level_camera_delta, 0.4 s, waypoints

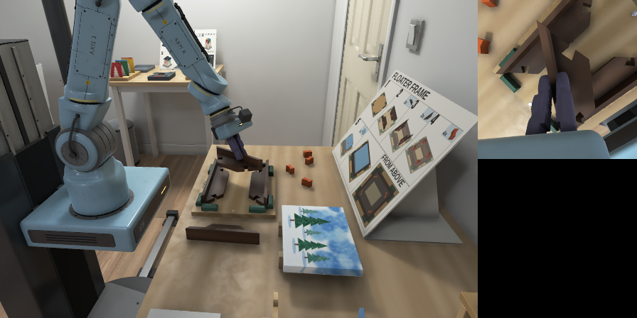R -6 357 751, 40 86 -30, -61 0 -79, 7. Camera 1249, -1 44 90, 100 3 0

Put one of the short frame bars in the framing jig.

R512512564500441499493
